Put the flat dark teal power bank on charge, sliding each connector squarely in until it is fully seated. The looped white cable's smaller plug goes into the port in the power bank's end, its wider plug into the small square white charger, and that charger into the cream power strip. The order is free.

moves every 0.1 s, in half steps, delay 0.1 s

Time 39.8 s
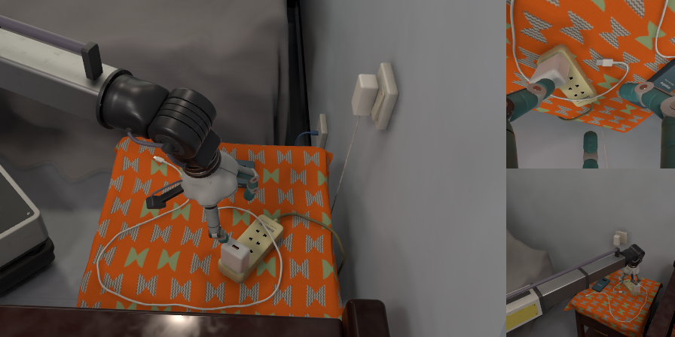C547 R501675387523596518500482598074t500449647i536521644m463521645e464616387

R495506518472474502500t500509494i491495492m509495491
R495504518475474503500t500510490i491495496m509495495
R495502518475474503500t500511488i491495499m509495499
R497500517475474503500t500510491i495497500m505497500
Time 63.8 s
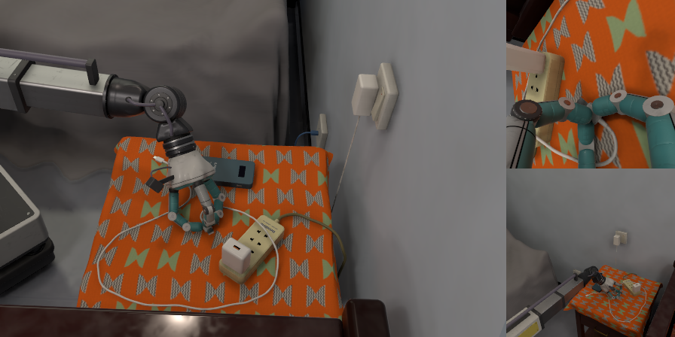C547 R493703396535570437466572561007t500493629i514503633m487502632e447660439

R502488499m511500495e499488498
R502474499e499474498
R499464498t500501500i487498493m511499495e499466498
R499468498e497470499
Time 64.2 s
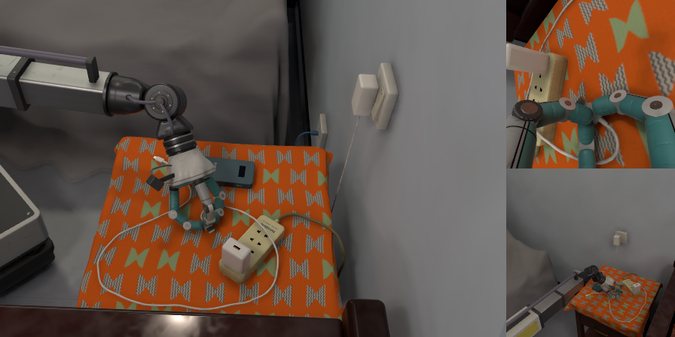C547 R494701396535570437466572561007t500494629i514503634m487502632e448658439

R500482500e500482500
hold
hold
hold
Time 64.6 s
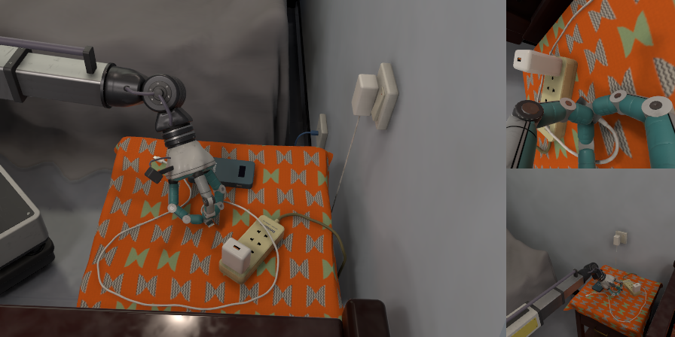C547 R494696396535570437467572561006t500494629i514503634m487501632e447654439

hold
R500496500
R500484500e500484500
R500468500e500468500
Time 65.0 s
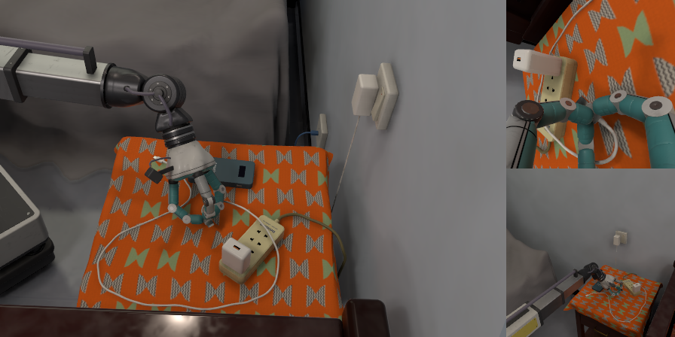C547 R494696396535570437467572561006t500494629i514503634m487501632e447653439

R500454500e498458501
R500446500e497454503
R500446500e497454503
R500452500e500454500
